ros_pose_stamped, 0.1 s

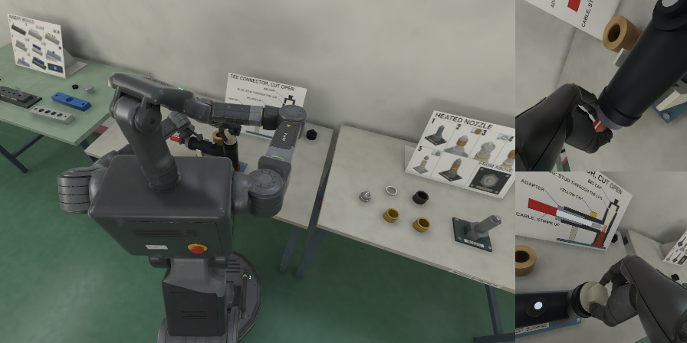R 452 -93 228, 0 0 -100, 62 -78 0, 19, tips 14 23 124, 15 69 125, 7 45 63, -10 43 56, -22 41 51. L 539 146 112, -1 46 -89, -91 36 20, 23, tips 15 -27 124, 21 -65 126, 4 -66 125, -13 -61 121, -27 -62 110. Base. Camera -331 -190 996, 61 -2 -79, 0 -100 3
right_pose: {position: {x: 0.4518, y: -0.0928, z: 0.2284}, orientation: {x: -0.944, y: -0.329, z: -0.001, w: 0.002}}
right_gripper: {position: 0.0188}
right_thumb: {thumb_x: 0.0141, thumb_y: 0.0230, thumb_z: 0.1242}
right_index: {index_x: 0.0145, index_y: 0.0687, index_z: 0.1249}
right_middle: {middle_x: 0.0066, middle_y: 0.0450, middle_z: 0.0629}
right_ring: {ring_x: -0.0103, ring_y: 0.0429, ring_z: 0.0559}
right_little: {little_x: -0.0219, little_y: 0.0415, little_z: 0.0512}
left_pose: {position: {x: 0.5388, y: 0.1465, z: 0.1120}, orientation: {x: -0.530, y: 0.815, z: 0.200, w: 0.122}}
left_gripper: {position: 0.0232}
left_thumb: {thumb_x: 0.0150, thumb_y: -0.0271, thumb_z: 0.1241}
left_index: {index_x: 0.0207, index_y: -0.0648, index_z: 0.1257}
left_middle: {middle_x: 0.0042, middle_y: -0.0659, middle_z: 0.1251}
left_ring: {ring_x: -0.0130, ring_y: -0.0609, ring_z: 0.1209}
left_little: {little_x: -0.0271, little_y: -0.0621, little_z: 0.1095}
base: {forward: 0.0000, left: 0.0000, turn_left: 0.000}

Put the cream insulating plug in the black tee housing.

right_pose: {position: {x: 0.4517, y: -0.0939, z: 0.2295}, orientation: {x: -0.994, y: -0.109, z: -0.001, w: 0.001}}
right_gripper: {position: 0.0039}
right_thumb: {thumb_x: 0.0178, thumb_y: 0.0540, thumb_z: 0.1141}
right_index: {index_x: 0.0196, index_y: 0.0410, index_z: 0.1148}
right_middle: {middle_x: 0.0066, middle_y: 0.0451, middle_z: 0.0630}
right_ring: {ring_x: -0.0107, ring_y: 0.0424, ring_z: 0.0563}
right_little: {little_x: -0.0215, little_y: 0.0414, little_z: 0.0513}
left_pose: {position: {x: 0.5387, y: 0.1463, z: 0.1128}, orientation: {x: -0.530, y: 0.815, z: 0.199, w: 0.121}}
left_gripper: {position: 0.0086}
left_thumb: {thumb_x: 0.0158, thumb_y: -0.0533, thumb_z: 0.1150}
left_index: {index_x: 0.0201, index_y: -0.0460, index_z: 0.1188}
left_middle: {middle_x: 0.0043, middle_y: -0.0587, middle_z: 0.1222}
left_ring: {ring_x: -0.0126, ring_y: -0.0578, ring_z: 0.1199}
